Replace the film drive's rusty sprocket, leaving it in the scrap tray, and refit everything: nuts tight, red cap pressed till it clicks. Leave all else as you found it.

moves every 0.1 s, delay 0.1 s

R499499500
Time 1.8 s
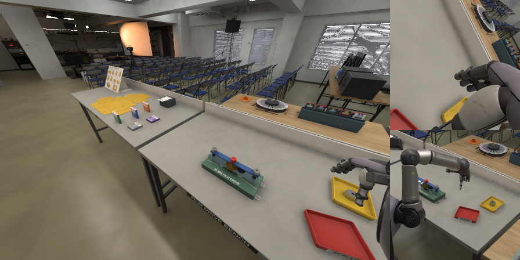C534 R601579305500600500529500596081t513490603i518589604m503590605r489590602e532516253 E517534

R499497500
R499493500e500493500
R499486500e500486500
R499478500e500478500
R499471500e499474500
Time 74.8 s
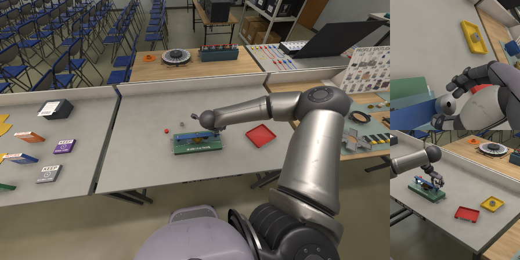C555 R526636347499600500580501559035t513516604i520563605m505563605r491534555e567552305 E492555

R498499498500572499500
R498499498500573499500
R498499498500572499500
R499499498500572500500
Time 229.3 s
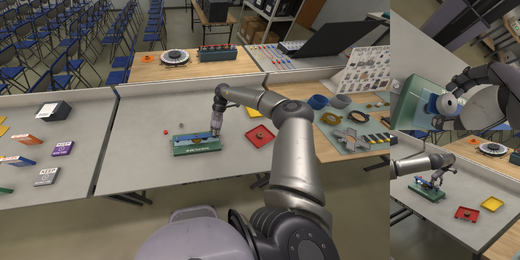C555 R525637345500600500483500401034t512516604i520562605m505562605r492534555e561567310 E492555

R499498499500428500500
R499498499500428500500
R499498499500428499500
R499499499500428499500
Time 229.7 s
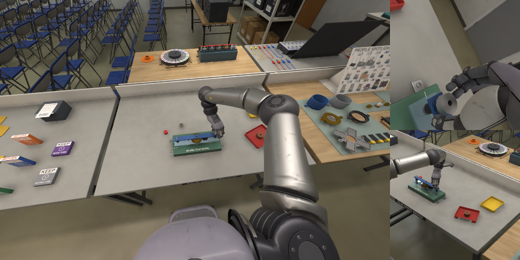C555 R525637345499600500560500420034t512516604i520562605m505562605r492534555e553564312 E492555

R499499499500428500500
R499499499500428500500
R500499499500428500500e524482488
R499499499500428500500
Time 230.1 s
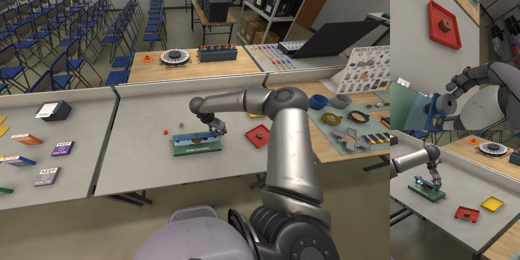C555 R525637345500600500599500489034t512516604i520562605m505562605r492534555e555557311 E492555

R499499499500428500500
R498499498500428500500
R498499498500428500500
R498498498500428500500e550496468
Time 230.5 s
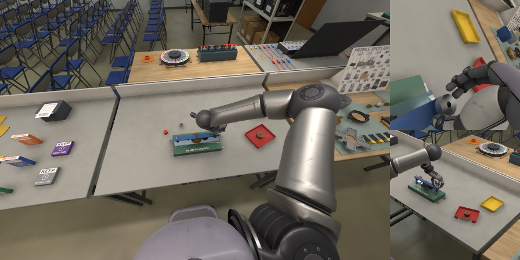C555 R525637346500600500576500565034t512516604i520562605m505562605r492534555e565551305 E492555

R498498498500428500500
R499499498500428500500t500505500i500496500m500495500
R499500498500428500500
R498499499501440500500i500496500m500494500
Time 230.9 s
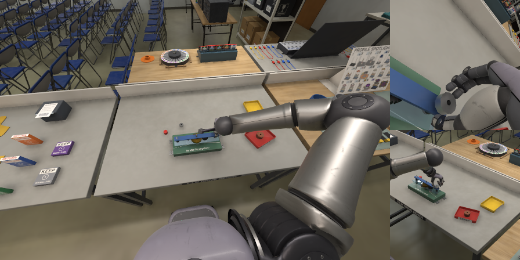C555 R525637345500600498505502600033t512517604i520562605m505562605r492534555e580550295 E492555

R498498500502462501500t500504500i500496500m500494500
Rt500504500i500496500m500494500
Rt500504500i500496500m500499499
R499499499500499500500t500499500i500496500m500501499
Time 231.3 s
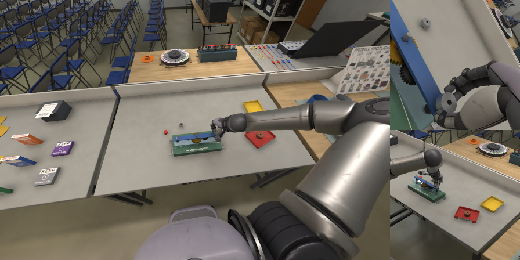C555 R525637345500600500454500589022t512521605i520556605m505555606r492534555e584547290 E492555

Rt500501500i500499500m500498499
Rt501507498i499498499m500494498
Rt501513497i499495498m500492498r500500497
R499499499500504500500
R499500499500523500500t501512497i499495499m499493498
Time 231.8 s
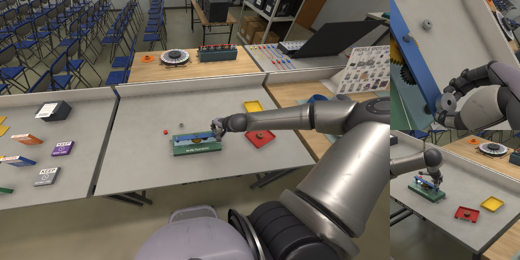C555 R525637345500600500453500588020t513523604i520555605m506555605r492534555e584547290 E492555

R499500499500544500500i499495499r500500498
R500499500500561500500t501512497m499492497r500500498
R500499500501569499500t502513496i499494498m500491497r500500498e470507530
R500499500501571499500t502515495i499493498m500490496r500500498
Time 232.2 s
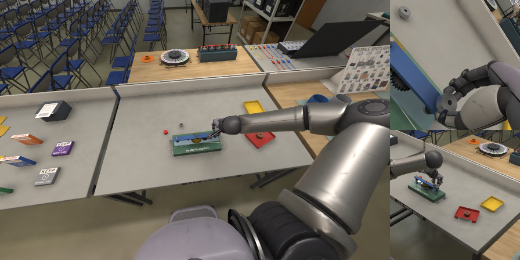C555 R525637345500600499490501599019t512523604i520554605m505555605r492534551e583550293 E492555

R500499499501572499500t501516495i499493498r500500498
R500499499501572499500t501517495r500501498
R500499499501572499500r500501498
R500499499501572499500
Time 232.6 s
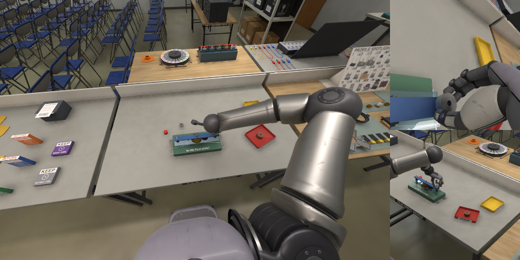C555 R525637345499600499565501576018t513523604i520553605m505554605r492534549e569552304 E492555

R500499498500572499500
R499499498500572499500i499495499r500501499
R499499498500572499500
R499499498500572499500
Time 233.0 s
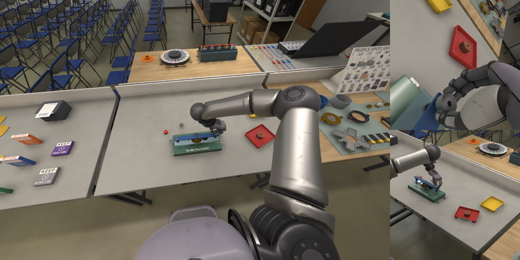C555 R525637345500600500600500505018t512523604i520553605m505554605r492535548e557556310 E492555

R499499498500572500500
R499499499500571500500
R499499499500571500500
R499499499500572500500
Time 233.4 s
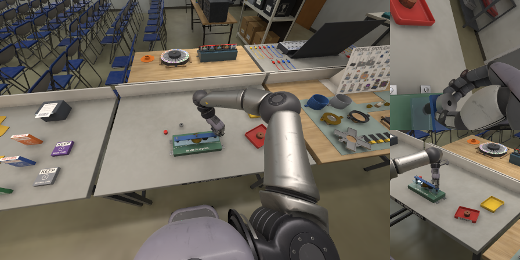C555 R525637345500600500572500431018t512523604i520553605m505554605r492536547e553563312 E492555

R499500499500572500500t501514496i499496498m499492497e524514494
R499499499500572500500t501512497i500497499m500493498
R499499499500572499500
R499499499500572499500m500492497
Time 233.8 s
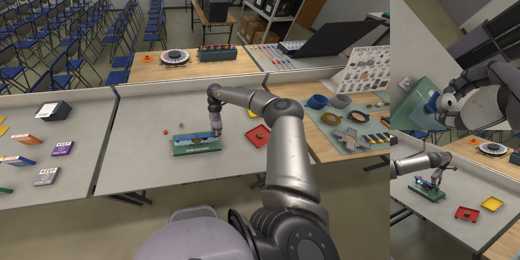C555 R525637345500600500499500400018t512523604i520554605m505554605r492536547e559567311 E492555

R499499499499572500500t501514496i499495498m499491496
R500500499500572500500t502516495i499494498m499490496
R500500499500572500500
R499499500500573500500t502515496i499495499m500491496
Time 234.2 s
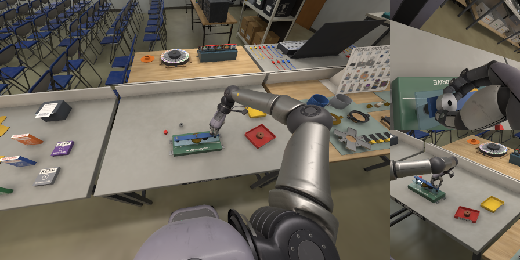C555 R525637345501600500427501432018t512523604i520553605m505554605r492536547e574567304 E492555

R499499499500569501500t501512497i499496499m500493497
R499499499500550501500t500504499i500499499m500497499
R499499499500528501500t500499500i500501500m499500500
Rt500497500i500502500m500501500
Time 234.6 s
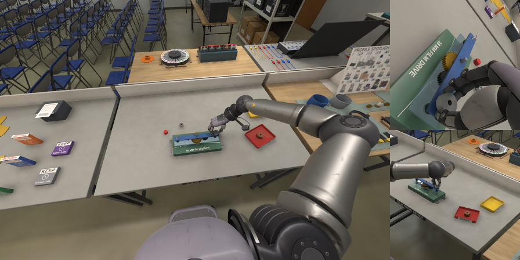C555 R525637345501600500400501501019t512523604i520554605m505555605r492536547e587563293 E492555

Rt500497500i500503500m500503500
R499500500500501500500t500496500i500504500m500504500
Rt501495500i500505500m500507500r500499504
Ri500505500m500505499
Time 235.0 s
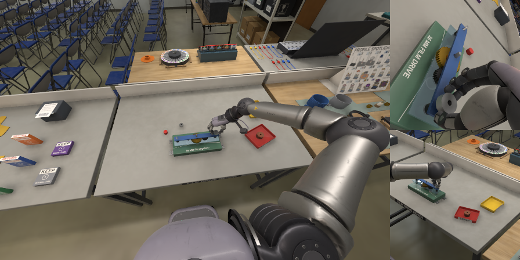C555 R525637345500600499401500511025t511520604i521557605m505558606r492536547e588563291 E492555

R499499499r500499504
R499499499500487500500m500501500r500499504
R500499499501466500500r500499504
R500500499500446500500
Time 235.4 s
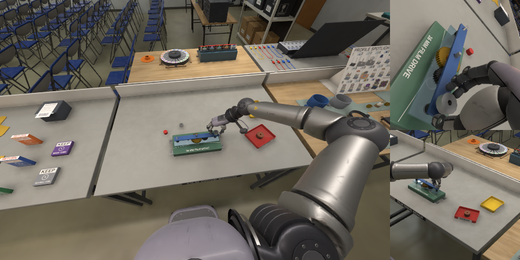C555 R525637345500600500400500508034t512516604i521562605m505563605r492535552e588563292 E492555

R499499500500434500500r500500502
R498499500500429501500i499501501
R497498499500427501500
R498498498500427500500
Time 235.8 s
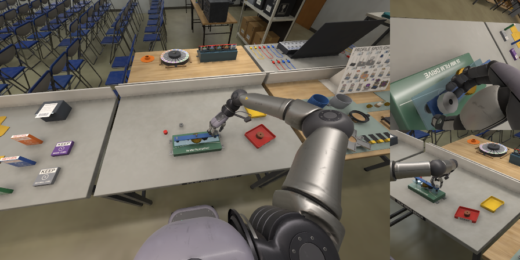C555 R525637345501600500416501446034t512516604i520562605m505563605r492534555e577566301 E492555

R499498498500427500500
R499499499500427499500
R499499499499428499500
R499498499499428499500
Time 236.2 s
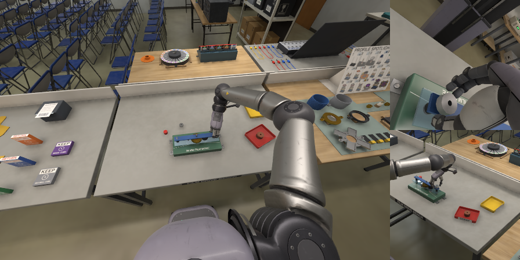C555 R525637345500600501483501401035t512516604i520563606m505563605r492534555e562567310 E492555

R499498499499428499500
R499498499500428499500
R499499499500428499500
R499498499500428500500
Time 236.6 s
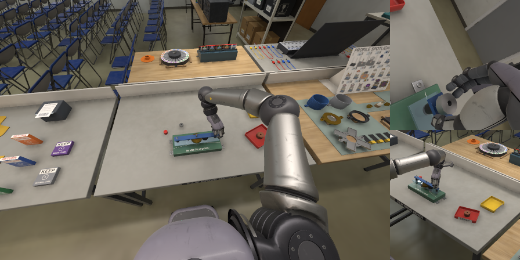C555 R525637345500600501560500420035t512516604i520563606m505563605r492534555e554564312 E492555

R499499499500428499500
R500499499500428499500e518482491
R499499499500428499500
R499499499499428499500
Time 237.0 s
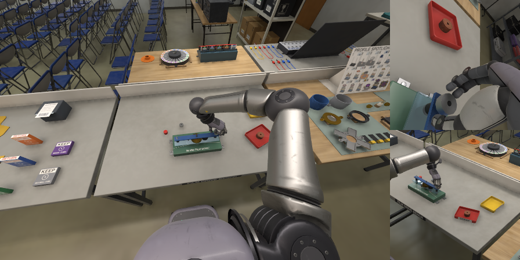C555 R525637345500600501599500490035t512516604i520563606m505563605r492534555e556558311 E492555

R499498499499428499500
R499498498500428499500
R498499498500428500500
R498499498500428500500e549497468
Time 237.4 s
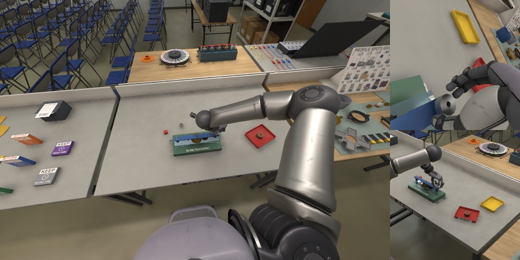C555 R525637346500600500576500565035t512516604i520563606m505563605r492534555e566552305 E492555

R498499498500428500500
R499499498500428500500t500505500i500494500m500495500
R499499498500428500500
R498498499501440500500i500493500m500495500e517491479
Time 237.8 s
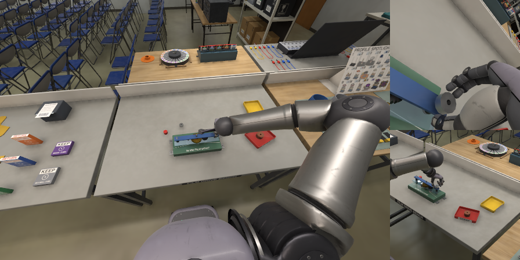C555 R525637345500600499505501600033t512517604i520562606m505562605r492534555e581551295 E492555

R498497500502462500500t500504500i500493500m500495500
Rt500503500i500498499m500495500
R499499500t500504500i500499499m500494500
Rt500504500m500500499
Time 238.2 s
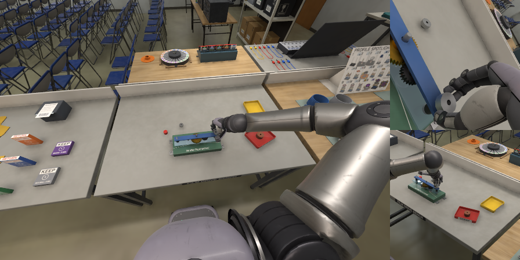C555 R525637345500600500454500589022t513522604i520556606m505556606r492534555e585549289 E492555

Rt500504499i500494499m500497498
Rt501514496i499489498m500493497r500500498
Rt502522492i498485496m500487495
R499499499500504500500t501516495i498489497m500491497r500500497
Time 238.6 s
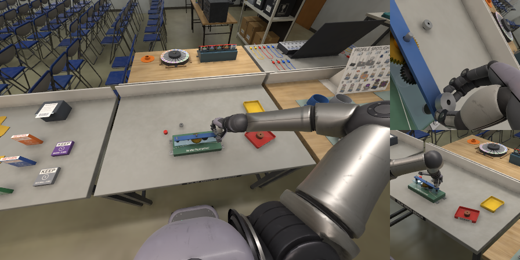C555 R525637345500600501453500588019t513524604i520555606m505555605r492534555e585549289 E492555

R499500499500522500500
R499499499500543500500r500500498
R500499499500560500500t503516495r500500498
R500499499501568500500t504518493i498489496m499491496r500500498
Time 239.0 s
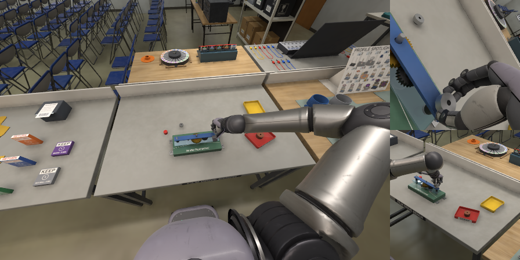C555 R525637345500600500471500596018t511524604i520554606m506554605r492534552e585551291 E492555

R500499499501570500500t504521492i498488496m499490495r500500498
R499499499501570500500t504523491i498486495m499490495r500500498e454506534
R499499499501570500500r500501498
R499499499501570500500m500491496r500501498
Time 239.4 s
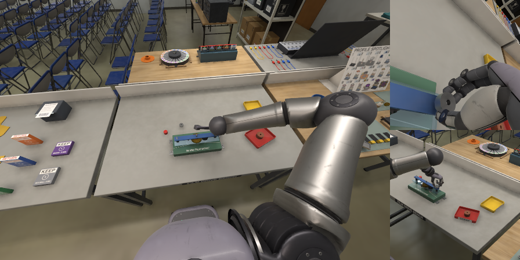C555 R525637345500600500546501589017t512524604i521554605m505553604r492534550e574552301 E492555

R499499500501570499500m500491497
R499499500500571499500
R499499500500571500500t506524491m500492497r500501499
R499499500500571500500
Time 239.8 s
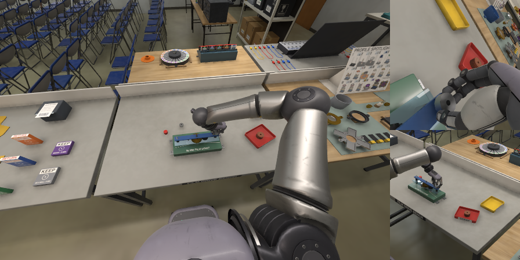C555 R525637345500600501595500530016t510524604i521553605m505552604r492535548e561555309 E492555

R499499500500571500500
R499499500500571500500
R500499500501571501500
R500499500501570501500
